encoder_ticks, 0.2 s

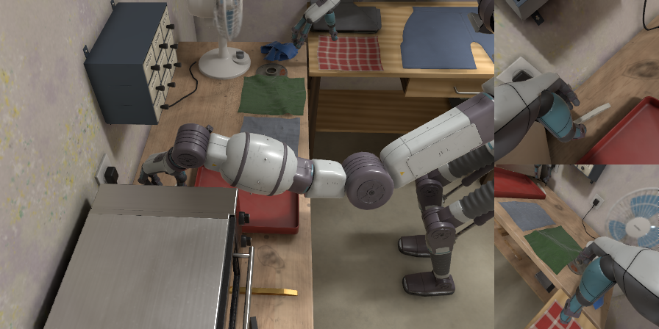R joints 84 89 -64 131 67 -52 30, 567 -364 961, 0 -1 -100, 95 32 0, 119, tips 21 -14 152, 30 130 154, 6 130 155. L joints 82 16 -11 57 29 -75 -14, 1000 304 897, -1 0 -100, -97 25 1, 47, tips 22 -24 153, 30 -92 155, 6 -92 154. Torso joints 435. Base. Camera 677 1075 1855, 8 -67 -74, -100 -7 -4
3002,3061,1320,3539,2808,1461,2391,119,21,-14,152,30,130,154,6,130,155,2983,2236,1921,2699,2372,1198,1891,47,22,-24,153,30,-92,155,6,-92,154,435,0,0,2048

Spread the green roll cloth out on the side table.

3000,3069,1319,3539,2816,1467,2382,119,21,-14,152,30,130,154,6,130,155,2984,2234,1921,2693,2371,1204,1890,47,22,-24,153,30,-91,155,6,-92,154,435,0,0,2048
